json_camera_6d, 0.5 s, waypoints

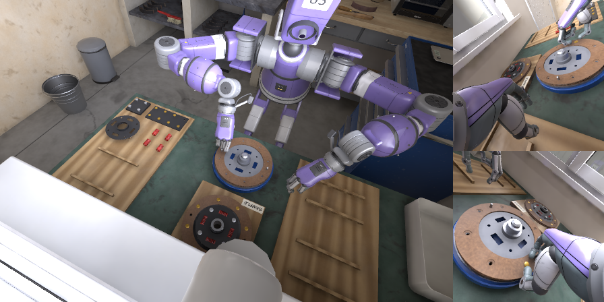R -1 -22 873, -7 57 82, -12 81 -57, 10, tips 18 29 106, 18 65 108, 6 43 73, -10 40 66. L 246 117 754, -7 59 80, 93 -25 27, 43, tips 14 -18 124, 23 -75 126, 6 -76 126, -10 -40 66. Base. Camera 730, 7 -59 -80
{"right": {"position": [-0.001, -0.022, 0.873], "rotation": [0.990, 0.138, -0.007, -0.117, 0.813, -0.571], "gripper": 0.010, "thumb": [0.018, 0.029, 0.106], "index": [0.018, 0.065, 0.108], "middle": [0.006, 0.043, 0.073], "ring": [-0.010, 0.040, 0.066]}, "left": {"position": [0.246, 0.117, 0.754], "rotation": [-0.360, -0.766, 0.532, 0.930, -0.252, 0.267], "gripper": 0.043, "thumb": [0.014, -0.018, 0.124], "index": [0.023, -0.075, 0.126], "middle": [0.006, -0.076, 0.126], "ring": [-0.010, -0.040, 0.066]}, "base": [0.000, 0.000, 0.000]}

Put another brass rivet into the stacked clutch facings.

{"right": {"position": [-0.042, -0.062, 0.870], "rotation": [0.993, 0.121, -0.003, -0.100, 0.812, -0.576], "gripper": 0.009, "thumb": [0.017, 0.030, 0.107], "index": [0.018, 0.065, 0.108], "middle": [0.006, 0.044, 0.073], "ring": [-0.010, 0.040, 0.065]}, "left": {"position": [0.246, 0.117, 0.754], "rotation": [-0.360, -0.766, 0.532, 0.930, -0.252, 0.268], "gripper": 0.043, "thumb": [0.014, -0.018, 0.124], "index": [0.023, -0.076, 0.126], "middle": [0.006, -0.076, 0.126], "ring": [-0.010, -0.040, 0.066]}, "base": [0.000, 0.000, 0.000]}
